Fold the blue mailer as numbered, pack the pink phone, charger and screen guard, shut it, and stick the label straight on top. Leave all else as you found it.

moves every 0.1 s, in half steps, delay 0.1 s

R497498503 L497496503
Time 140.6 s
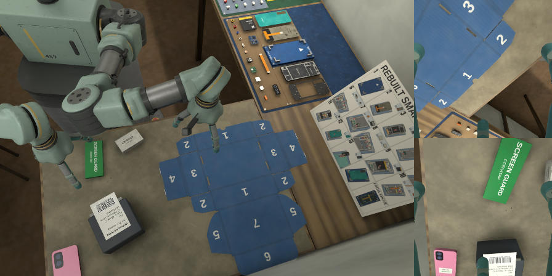C565 R414697319500600500600500494142t500418647i571541647m429541647e346641336 L511685344500600500400500505142t500582647i571459647m429459647e444640331

B498502502
B493509507
B486518513
B478527520
B471534526
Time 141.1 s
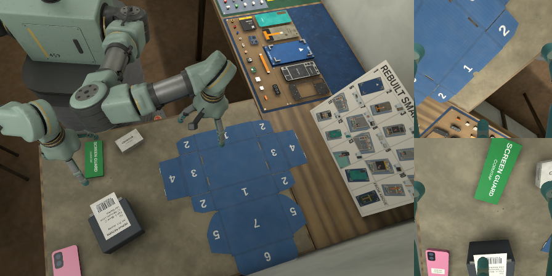C565 R421697323501600501600499497142t500418647i571541647m429541647e352641338 L517685350500600501400500503142t500582647i571459647m429459647e450640334

B465541531
B461546535
B458550538
B457551540
B456551540
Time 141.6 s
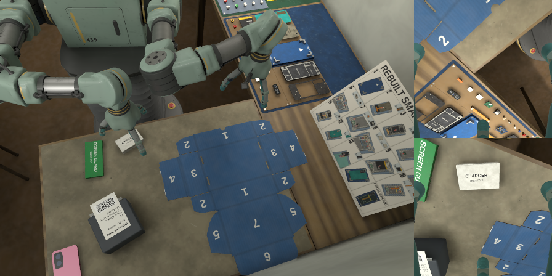C565 R464697349500600500599500511142t500418647i571541647m429541647e394641355 L555685390500600500401500489142t500582647i571459647m429459647e492640366

L497498500 B457550540
B459548538
B463544534
B468539529
R494498498 B474532524
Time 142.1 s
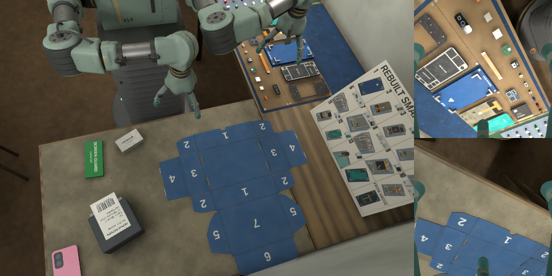C565 R497697377500600500597500523142t500418647i571541647m429541647e423641371 L583686428500600500403499477142t500582647i571459647m429459647e519640393

B481524518
B488515512
hold
hold
hold
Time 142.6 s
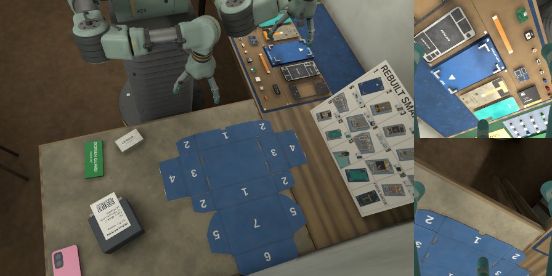C565 R508697388500600500596500527142t500418647i571541647m429541647e438641381 L592685443500600500404500472142t500582647i571459647m429459647e532640408

R497502503 L499502502 B500501500
R503514508e507518504 L503516508e507520501
R505528510e504534501 L502532510e503536500
R499538504e502546501 L499540504e498546499
R496532499e500538500 L496530499e498540499
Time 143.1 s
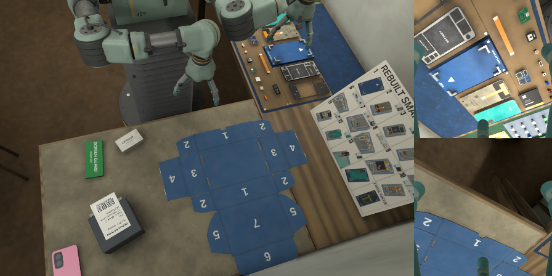C565 R509701388500600500596500528142t500418647i571541647m429541647e439644381 L592690444499600500404500472142t500582647i571459647m429459647e533643408

hold
hold
R497496503
hold
hold
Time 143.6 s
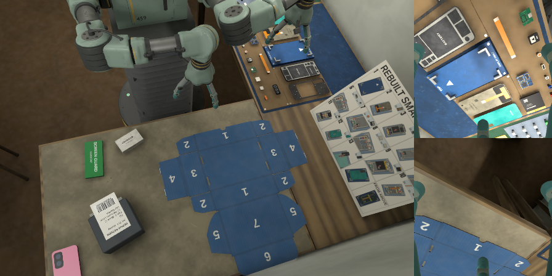C565 R508704388500600500596500527142t500418647i571541647m429541647e439648381 L592692443500600500404500472142t500582647i571459647m429459647e533647409

hold
R472500484500496500500t500505500i496498500m504498500
R445500466500490500500t500512500i490494500m510494500
R415500446500486500500i490494500m510494500
R396500434500482500500t500510499i491495499m509495499
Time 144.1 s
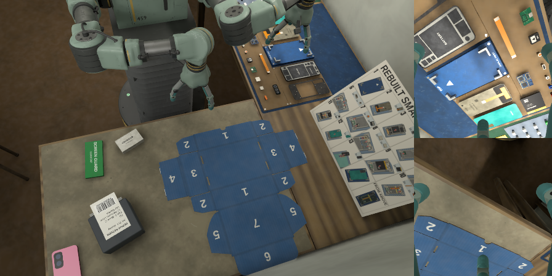C565 R503704384500600500595500531132t500426647i564537647m436537647e435648380 L592693443500600500404500472142t500582647i571459647m429459647e533647409

R384500427500480500500t500507500i491495500m509495500
R381502424500480500500t500506500i490495500m510495500
R381502424500480500500t500505500i491495500m509495500
R382502423500480500500t500506500i496498500m504498500
R380500421500478500500t500507500i497498500m503498500
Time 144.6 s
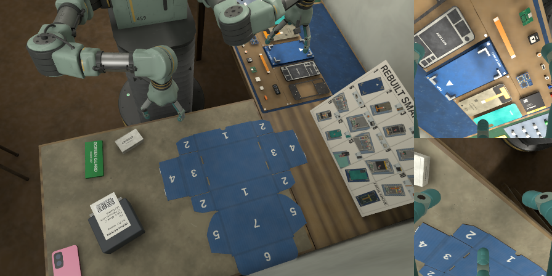C565 R478705368500600500589500545104t500437647i551530647m449530647e410648376 L592692443500600500404500472142t500582647i571459647m429459647e533647409

R380500421499478502500t500499500i496497500m504497500
R381504424499480502500t500507501i484490499m516490499
R389508429499482502500t500502500i499499500m501499500
R411520445500484500500t500507500i495497500m505497500
R437528460500488500500t500500499i508505500m492505500
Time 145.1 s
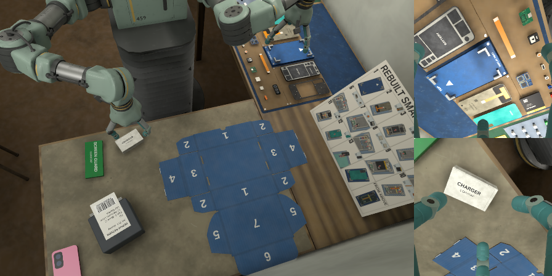C565 R452706350500600500581500558086t500444647i542524647m458524647e389648378 L592692443500600500404500472142t500582647i571459647m429459647e533647409

R467542480i505503500m495503500
R485546493
R497534500
hold
hold
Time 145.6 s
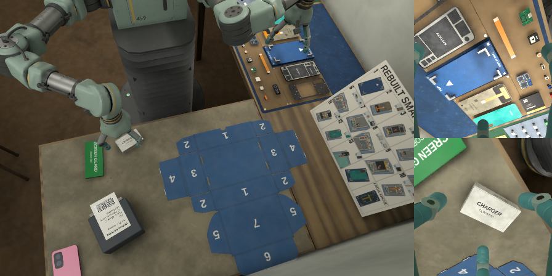C565 R446715346500600501579500561095t500444646i548528647m452528647e383653378 L592692443500600500404500472142t500582647i571459647m429459647e533647409

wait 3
R499496504
hold
R499494504
hold
hold
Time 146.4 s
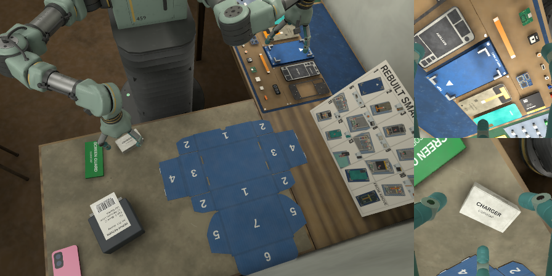C565 R446715347500600500579500561095t500444646i548528647m452528647e383653378 L592692443500600500404500472142t500582647i571459647m429459647e533647409

hold
R497516503t500505500i497498500m503498500
R497534503t500513500i490494500m510494500
R496548505t500513500
R497546503t500512500i490494500m510494500
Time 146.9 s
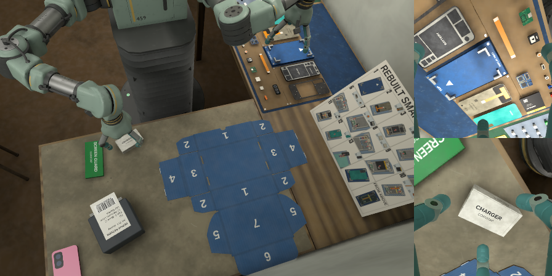C565 R446718347500600500579500561083t500451646i543525647m457525647e383655378 L592692443500600500404500472142t500582647i571459647m429459647e533647409

R497538503t500511500i489494500m511494500
R499528502t500511500i489494500m511494500
R500516503t500510500i490494500m510494500
Rt500503500i496498499m505497499
Rt500505498i492496497m508496497
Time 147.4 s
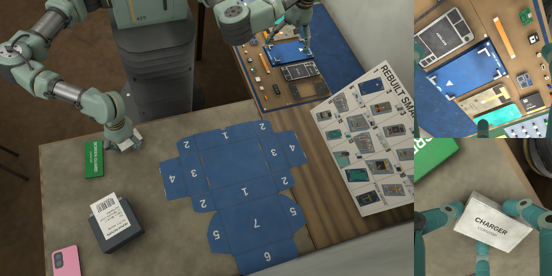C565 R446726347500600500579500561054t500466647i531517647m469517647e382660377 L592692443500600500404500472142t500582647i571459647m429459647e533647409

Rt500509497i486493495m514493495
hold
Ri487494496m513494496
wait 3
R499470502
R494444500500498500500
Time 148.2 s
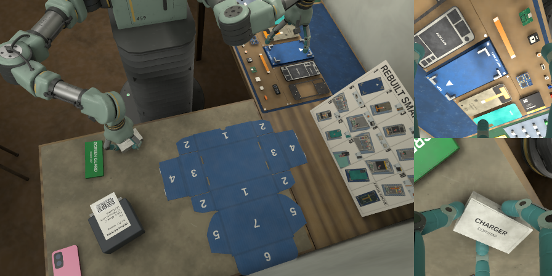C565 R446726347500600500579500561052t500467646i530516646m469517646e382660377 L592692443500600500404500472142t500582647i571459647m429459647e533647409

R482434490498488499500
R463446479498476499500
R433470461500458500500
R411484447500440500500
R394494436499430502500
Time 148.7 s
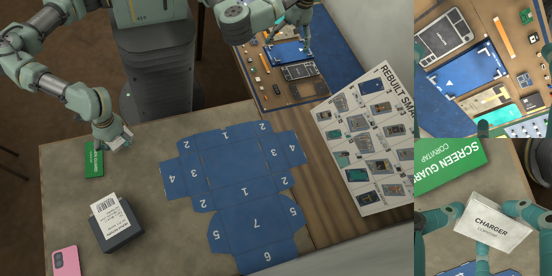C565 R438716342500600500567500574052t500467646i530517646m469517646e379654379 L592692443500600500404500472142t500582647i571459647m429459647e533647409

R391496433499426502500
R390498432499424502500
R391496433500424500500
R391498433500424500500
R393498435500426500500
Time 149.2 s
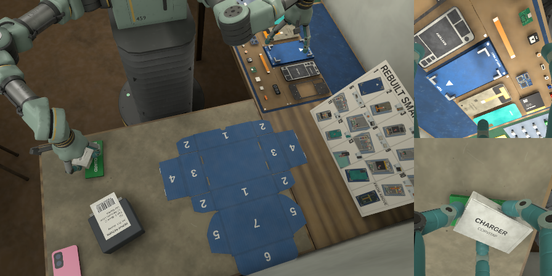C565 R414715327500600501517499599052t500467646i530517646m469517646e371653383 L592692443500600500404500472142t500582647i571459647m429459647e533647409

R405504442499434502500
R423512455499446502500t500508497i487495496m513495496
R452532473499464502500
R475546486497478500500
R491548498
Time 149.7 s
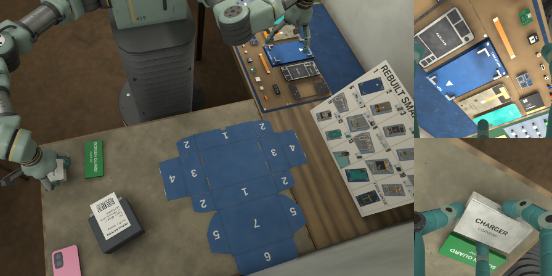C565 R396719316500600501475499597052t500467646i530517646m470517646e371655382 L592692443500600500404500472142t500582647i571459647m429459647e533647409

R496538502
R500520503
hold
hold
Rt500506498i490496497m510496497 L513472503526518501500t500496500i496502500m504502500
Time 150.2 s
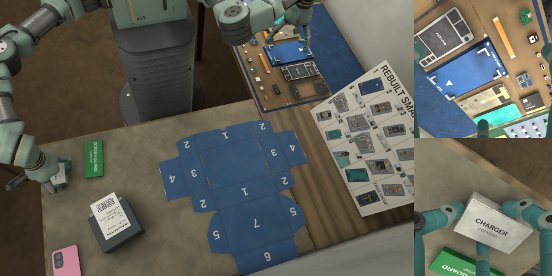C565 R395726315500600500473500596052t500467645i530517646m470517646e370659382 L592692443500600500404500472142t500582647i571459647m429459647e533647409

Rt500502499i496499499m503499499 L524444502554538499500t500488500i489506500m511506500
Rt500499500i501500500m499500500 L532418496579552499500t500488500
Rt500498500i501501500m498501500 L534408487591556501500t500490500i491506500m509506500
Rt500497500i502502500m497501500 L532402475597550504500t500493500i491506500m509506500
R500494503t500495500i503502500m496502500 L528402464601546505500t500494500i490506500m510506500e483534489
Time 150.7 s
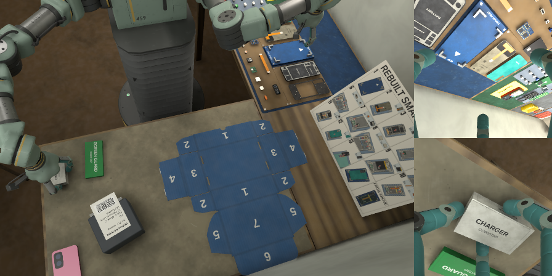C565 R395726315500600500473500596056t500466645i532518646m468518646e370659382 L597678443506589546400505504121t500569647i559466647m441466647e530650407

R502480504t500487501i511507500m490507500 L520404452605536506500t500495500i490505500m510505500e489538491
R502462504t500485501i512507500m488508500 L515406442608530506500t500494500i490505500m510505500e503550490
R505448504t500487501 L507414430610520507500t500493500i490506500m510505500
R509440505 L502422423610512507500t500492500i490506500m510506500
R520442507497500500500m498501500 L499436418610500507500t500492500i491505500m509505500
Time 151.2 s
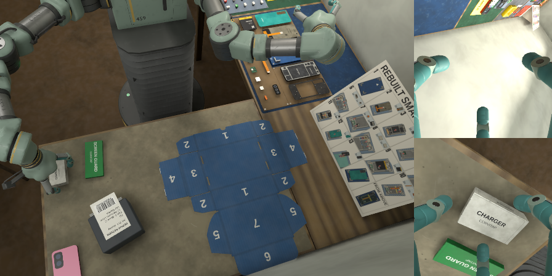C565 R396720315500600500473500596085t500449647i544525646m456525646e370657382 L601656431521529593405485526092t500559647i545474647m455474647e528659405

R533446510494500498500 L498448416610490507500t500492500i496502500m504503500
R552450513490500497500 L496462418608476506500t500492500i497502500m503502500
R568454516487500497500 L498476425605466503500t500492500
R581458516484500497500 L502486439599450498500t500498499i495503499m505503499
R585462517483500496500 L506492453593438493500t500491499i486508497m515508497
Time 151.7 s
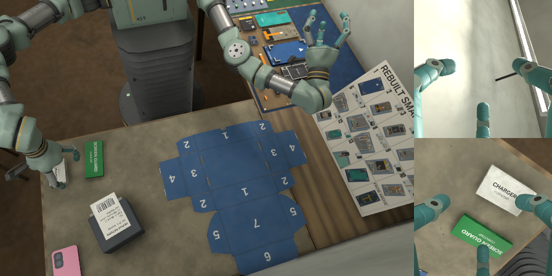C565 R406710317502600493473507596088t500448647i545526646m455526646e370651383 L600643412509451587405471494074t500547647i538478647m462478647e541679407

R589468516484500494500 L510494467583424486500t500498500i498501500m502501500
R590474514484500494500 L510494479572416480500t500490499i493504499m507504499
R592482510485500495500 L508490488559410471500t500501500i507496501m492496501
R591490507485500495500 L502486491548406462500t500501500
R591498504485500495500 L496486486539406452500
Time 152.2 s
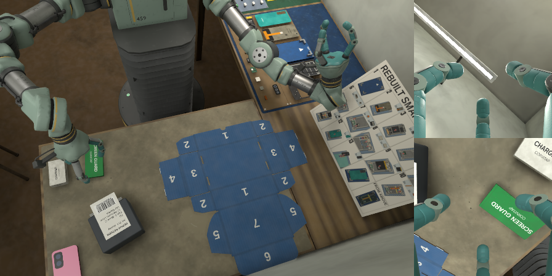C565 R426704319505598481473520594088t500448647i545526646m455526646e374648383 L601641402462415537427503432060t500541646i532482646m468481646e567693423

R592500503485500495500 L488492477531408442500
R592502500485500495500 L482506466526412433500
R592502500487500494500 L476520451521418426500
R591502501487500494500 L472542434519426419500
R589502500488500495500 L472562418519434413500e525472529
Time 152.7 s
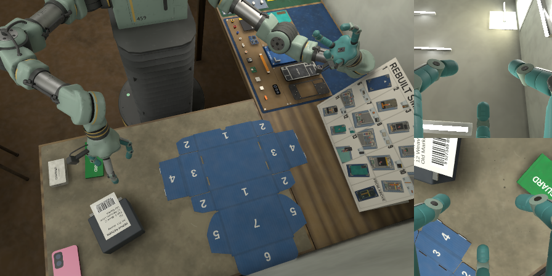C565 R449704318508595470474531591088t500448647i545526646m455526646e386649378 L597645390418449473504541409069t500543646i537479646m463479646e586688443

R589502500487500497500 L474584407518442408500e514474515
R589502500485500495500 L478600402518450408500
R590504496485500495500 L484612402518460408500
R587506490485500495500 L488618406519470411500
R583512479485500495500 L494622408519476411500
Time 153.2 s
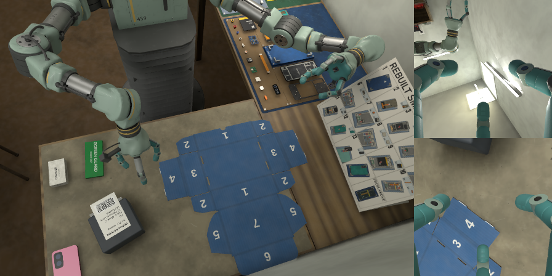C565 R467705317511591461475540588088t500448647i545526646m455526646e398650376 L593667369419508441558531424069t500543646i537479646m463479646e588686445

R580516468484498494500 L497624411517482409500
R573520457484498494500 L500626411514488407500
R568522451483500496500 L503624410513494401500
R564524450483500496500 L506616410512500397500e467492456
R561524450483500496500 L507604409509506394500e464488453
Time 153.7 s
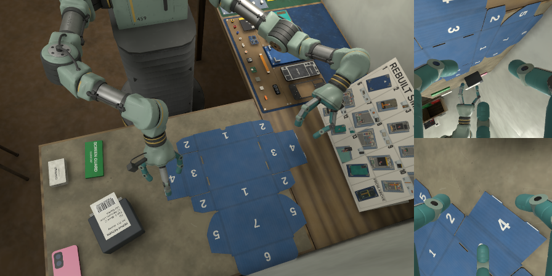C565 R485710308514586451477551583088t500448647i545526646m455526646e415655374 L595697348453563438573489433069t500543646i537479646m463479646e584685439

R555520455484500494500 L503584410506512395500e464482453
R551518459487500494500 L497564411502518396500e458486451
R541516467488500495500 L489540414498522404500e456484450
R533512473491500498500 L485524422496524415500e455486454
R519506484493500499500 L486508449497518442500e468486467
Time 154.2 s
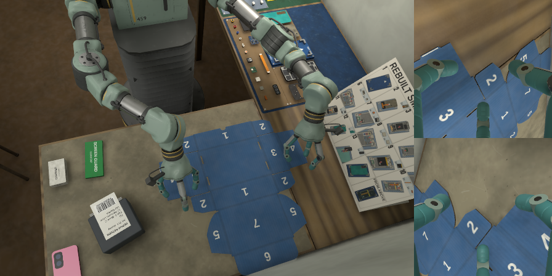C565 R497715298516580443478560577088t500448647i545526646m455526646e431663376 L597715328505582442537445425069t500543646i537479646m463479646e576683430

hold
L497496497
L497496503
R496498505
hold
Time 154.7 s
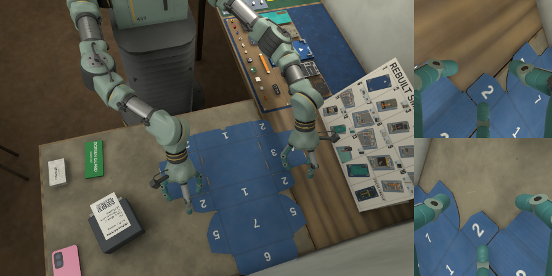C565 R499715296516579441478562576088t500448647i545526646m455526646e435665377 L596716323517579441521439424069t500543646i537479646m463479646e573681427

hold
hold
L495496506
R493496505 L494494508
L494494508
L495494506
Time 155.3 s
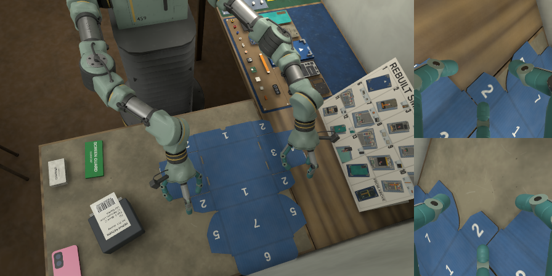C565 R499715296516579441478562576088t500448647i545526646m455526646e435665377 L596715323517579441521439424069t500543646i537479646m463479646e574681427

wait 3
Lt500498501i500500501m501500501
Lt500486503i495502504m502501504
Lt500463503i490503508m513507508
Lt500444494i479508508m518511508
Lt500438482i479508505m518511505
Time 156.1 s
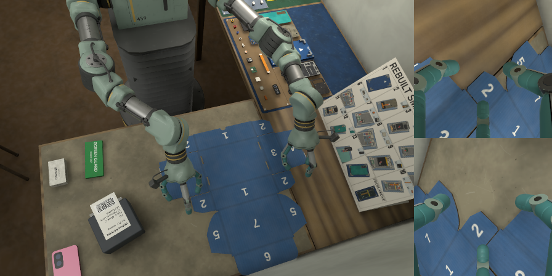C565 R499715296516579441478562576088t500448647i545526646m455526646e434665377 L596715323517579441521439424058t500530650i534479650m464479650e574681427

Lt500456480
Lt500476485m506504500
Lt500494495i494503499m503502500
Lt500505504i493505493m506503494
Lt500517511i496505479m508504480
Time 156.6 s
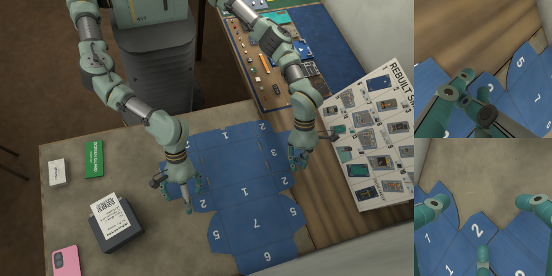C565 R499715296516579441478562576088t500448647i545526646m455526646e434665377 L596715323517579441521439424032t500468631i514487655m481490656e574681427

Lt500528515i501504463m503501461
Lt500527512i508499460m498499460
Lt500520508i508495471m494496474
Lt500515507i499497483m499496487
Lt500505501i504497497m496497497
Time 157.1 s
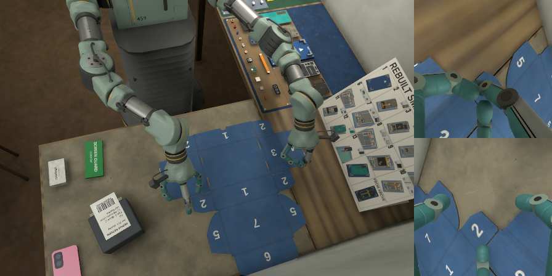C565 R499715296516579441478562576088t500448647i545526646m455526646e434665377 L596715323517579441521439424007t500495646i513493613m487493614e574681427

Li502499498m497498497
Rt500502501i500500501m501500501 Lm499499496
Rt500519504i498500504m501499504
Rt500543504i484494508m515491508
Rt500563495i472488508m526484508
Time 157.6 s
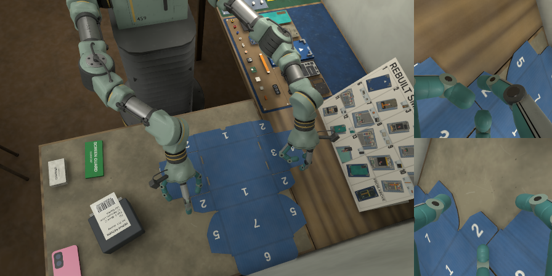C565 R499715296516579441478562576086t500452648i545526647m455526647e434665377 L596715323517579441521439424009t500500647i516491608m484491609e574681427

Rt500569480i473489506m525485506
Rt500545481
Rt500526484i491496500
Rt500508494i496498499
Rt500496502i495496494m505497494
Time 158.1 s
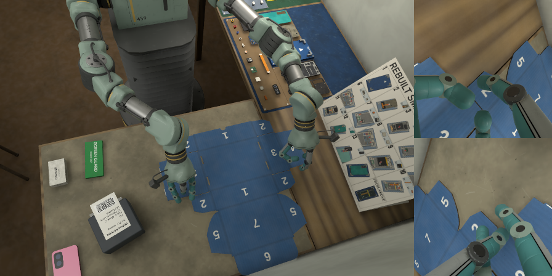C565 R499715296516579441478562576035t500529634i518515656m480511656e434665377 L596715323517579441521439424009t500500647i516491608m484491608e574681427

Rt500485509i494494480m507496480
Rt500473514i496493462m503499461
Rt500472512i504498462m500501460
Rt500482507i505501470m494504474
Rt500487506i502504483
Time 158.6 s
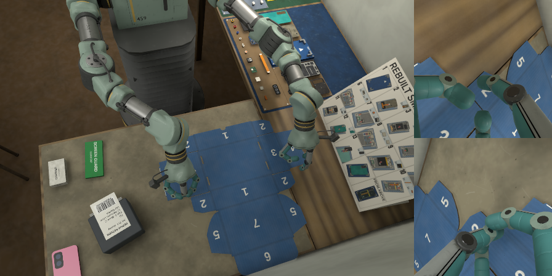C565 R499715296516579441478562576016t500518638i514505627m486505625e434665377 L596715323517579441521439424009t500500647i516491608m484491608e574681427

Rt500493503i503503494m497502494
Ri503502498
R498504506t500496502m499501497 L496504505
R499524507t500499500 L493522505
R499542510 L492540506
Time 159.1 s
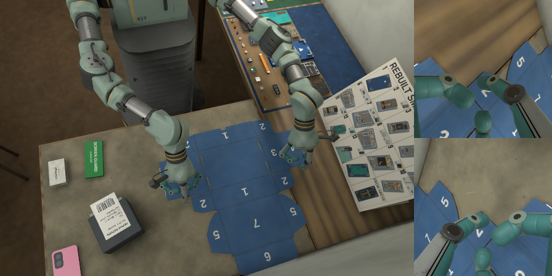C565 R499716296516579441478562576009t500500647i516509609m484509609e434665377 L596716323517579441521439424009t500500647i516491608m484491608e574682427

R501552508 L491550508
R501548508 L491550508
R499542510 L492540506
R501528511 L492528506
R501516514 L487514510
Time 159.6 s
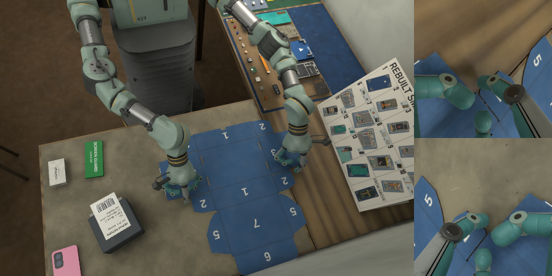C565 R500726297516579441478562576009t500500647i517509608m484510609e435671376 L595726324517579441521439424009t500500647i516491608m484491608e575688429

R493506520 L474504515
R470504529 L449502522t500498499
R443504536 L428502528e519506521
R422504536t500505498 L416502534t500496499
R415502535503500500500 L414502537t500496498
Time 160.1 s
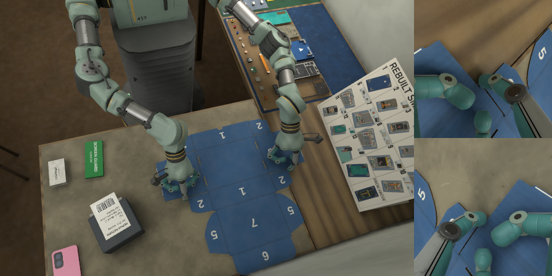C565 R497728302517578440478562575011t500496648i517509608m484510609e427670374 L588727327517578440521438425011t500503648i516491608m484491608e578691433

R416502534507500501500t500506497 L416502534504500501500t500495498e508496509
R417502532509500502500t500506497 L417502532507500504500e503486500
R417504532510500503500t500506497 L417502532510500503500e497484492
R416504531510500503500t500506497 L417504532510500503500t500495498e492490488
R415504532510502503500t500506497 L416504534510500503500e490484484
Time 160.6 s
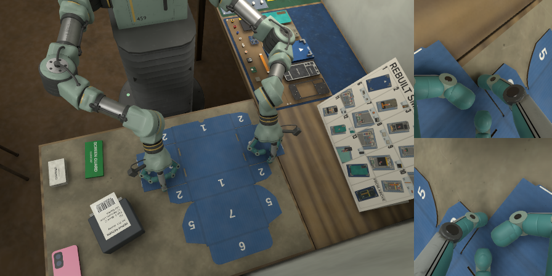C565 R480727309517580442478560577010t500498648i517509608m484510609e407666373 L571727334517580442522440423010t500501648i516491608m484491608e581689436

R415504532510502503500 L416504534510500503500t500495497e492476485
R416506534510502503500t500506497 L416504534510500503500
R420506532510500503500 L420504535512500502500
R428506535510500503500 L428504535512500502500t500495497
R439506540510500503500t500505497e450492512 L441504539512502502500
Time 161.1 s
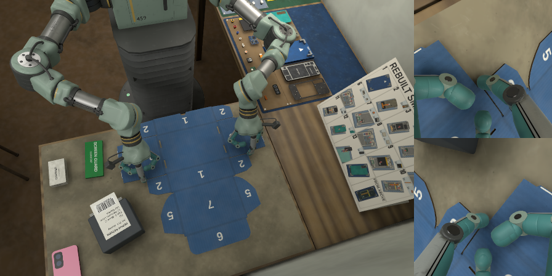C565 R462727315515583447477555580009t500500647i517509608m484510609e390664375 L553727341515583447523445420009t500500647i516491608m484491608e580684433

R457506545510500503500e465490510 L457506545510500503500
R471506549512500505500e478490507 L473506550510500503500
R480506551512502505500e485492505 L481506553510500503500
R483506554512502505500e485494505 L486506554510500503500t500496498
R483506554510502503500e485494505 L486506554513500503500
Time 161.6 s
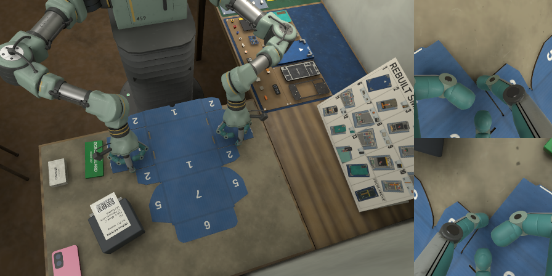C565 R454727324514587452476550583009t500500647i517509608m484510609e381661377 L544727350514587452524450417009t500500647i516491608m484491608e580682433

R483506554510500503500 L486506554512500502500
R483508554510500503500 L484506555512500502500
R484508547510500503500 L485506548510500503500
R490508533 L491506532
hold
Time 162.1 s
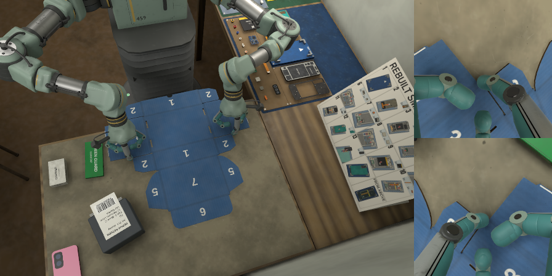C565 R451727335512589457475545586009t500500647i517509608m484510609e377659379 L542727361512590457525455414009t500500647i516491608m484491608e583681437

R496508507504500501500
Rt500506496 Lt500495497
hold
R496498505503502500500 L500498506
R494474500504504498500 L503478505
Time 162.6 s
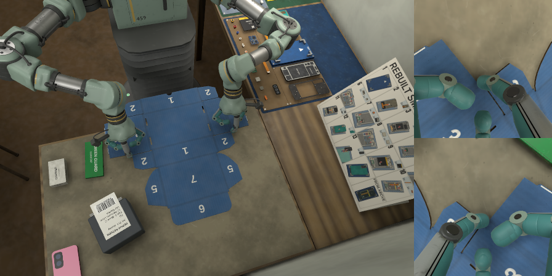C565 R450727336512590458475543587009t500501646i517509608m484510609e377659379 L541727362512590458525457413009t500500647i516491608m484491608e583681437

R494454492509514492500t500504498 L502460507
R496448480517532477500t500498502 L494450510500502500500t500501501
R501462474524548465500t500496503 L475458523500504500500t500504502
R503480471529558459500t500495503 L448472540500508500500
R506488468531560458500 L425484551500510500500
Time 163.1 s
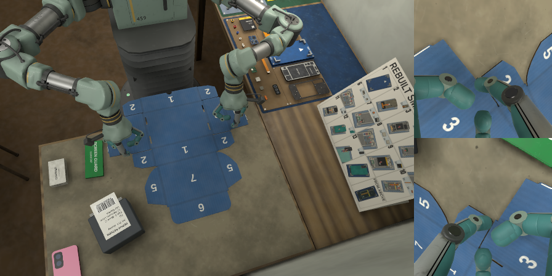C565 R450720333517592466500535594011t500502645i517509608m484510609e374659380 L539720365511591459524458413010t500498646i516491608m484491608e583675437

R506494471532560456500 L408492561500512500500t500501501
R506496471532560456500 L404494566500514500500
R506496474529560457500 L402494569500514500500
R506496474529560457500 L402494569500514500500
R509496474531560458500 L402496569500514500500
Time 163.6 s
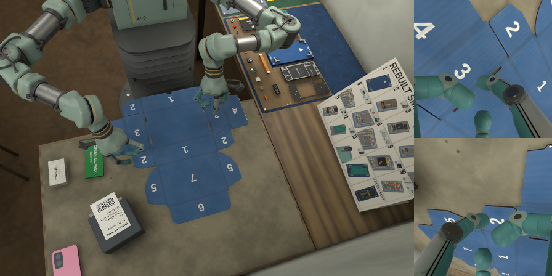C565 R452719327533591476546507589009t500500647i517509608m484510609e373666380 L521718377508590458516457411009t500500647i516491608m484491608e579674432

R509498474531560458500e497538500 L402496569503514500500
R512500474532560459500e500536500 L402496569503514500500
R515502476532560459500e500538500 L404496566502512501500e426476445
R519504477535558459500 L411498561500512500500
R528508479537556460500 L426506553500510500500
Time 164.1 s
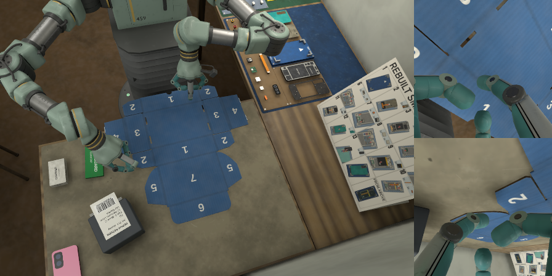C565 R455719321551583478577468556009t500500647i517509608m484510609e371674380 L499718392503591458507458410009t500500647i516491608m484491608e566671420

R540516484540554463500 L449518538500508500500
R544524488539546470500 L472528523e479510485
R534532495527530481500 L491534511e495508496
R517530499513516490500 L498530506
R506518502 L500524503
